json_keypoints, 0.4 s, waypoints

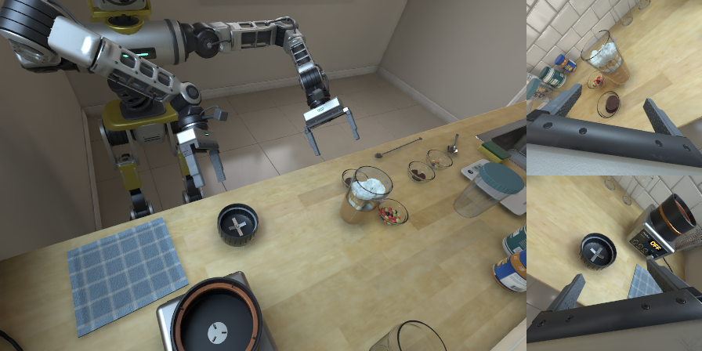R 515 80 133, 80 2 -61, 49 -61 62, 110. L 525 457 148, 85 2 -52, -39 -64 -66, 110. Camera 929 -55 633, -56 38 -74, 45 89 12
{"right": {"points": [419.2, 77.9, 205.9, 483.0, 120.1, 92.9, 546.4, 40.5, 173.8]}, "left": {"points": [422.7, 454.7, 210.2, 499.5, 415.6, 104.4, 550.6, 498.3, 190.7]}}

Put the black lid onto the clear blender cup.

{"right": {"points": [414.4, 97.7, 154.3, 507.7, 159.9, 76.5, 536.3, 43.2, 126.0]}, "left": {"points": [447.5, 446.9, 165.3, 552.7, 390.9, 98.7, 568.6, 508.5, 151.9]}}
